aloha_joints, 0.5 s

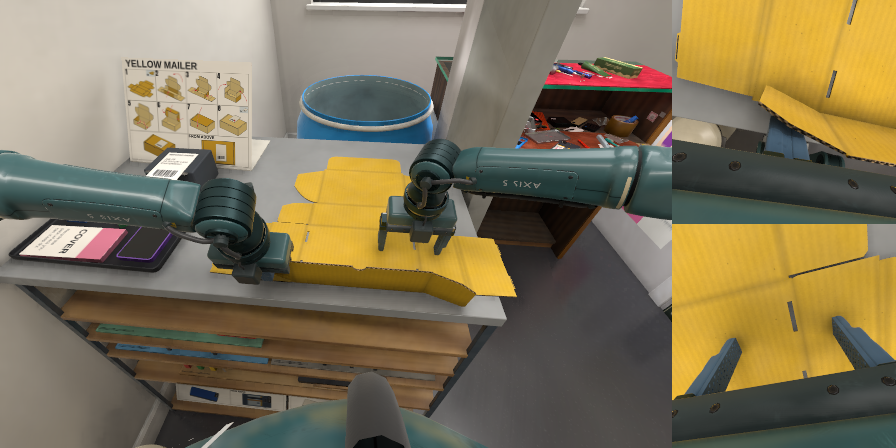R joints 92 25 -106 88 -96 70 -115, 526 -97 866, 17 0 -98, 0 -100 0, 100. L joints 95 46 -109 124 -114 73 -96, 420 161 881, 31 1 -95, 1 -100 0, 0. Torso joints 366. Base. Head 6 43. Camera 110 9 1300, 73 7 -68, 10 -100 0
[1.660, 0.804, -1.900, 2.167, -1.991, 1.274, -1.681, 0.00, 1.614, 0.443, -1.857, 1.540, -1.682, 1.226, -2.011, 0.91, 0.366, 0.000, 0.000, 0.000, 0.100, 0.749]

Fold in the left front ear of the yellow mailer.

[1.638, 0.555, -1.832, 1.762, -1.659, 1.308, -1.910, 0.00, 1.599, 0.444, -1.866, 1.533, -1.685, 1.216, -2.020, 0.91, 0.365, 0.000, 0.000, 0.000, 0.101, 0.750]
